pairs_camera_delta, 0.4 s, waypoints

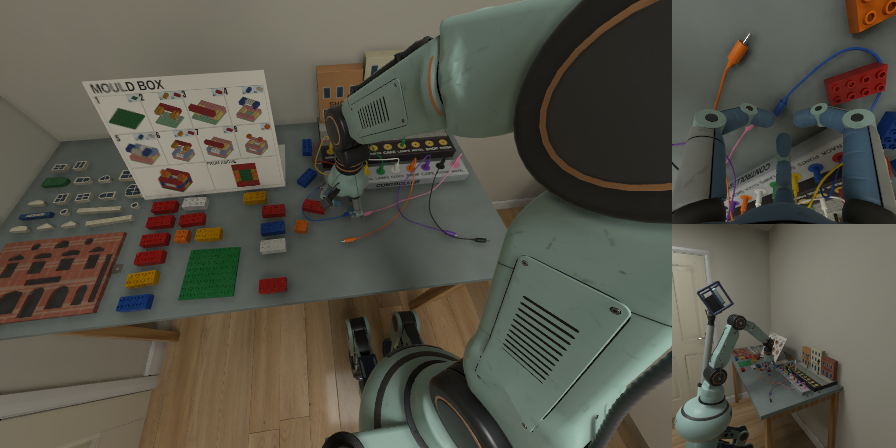R 29 -51 613, 1 50 87, -45 -77 45, 23, tips 0 -20 133, 17 10 133, -17 10 132. Base. Camera 553, 0 -50 -87

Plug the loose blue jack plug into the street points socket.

position x=-1 y=+24 z=+42 rotation rx=-0.1 ry=+0.7 rz=+1.1 grip=+1 thumb thumb_x=+0 thumb_y=+0 thumb_z=+0 index index_x=+0 index_y=+0 index_z=+0 middle middle_x=+0 middle_y=+0 middle_z=+0 | base forward=+0 left=+0 turn_left=+0.0
